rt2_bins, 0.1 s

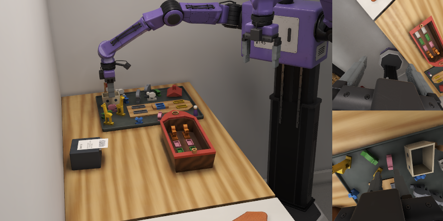R 490 -641 923, -1 1 -100, -69 -73 0, 30. L 586 174 1246, 0 0 -100, 0 -100 0, 94. Base. Camera 1914 874 1739, -70 -59 -41, -62 78 -4

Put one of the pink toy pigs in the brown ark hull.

0 128 127 126 128 128 127 173 128 128 128 128 128 128 0 128 128 128
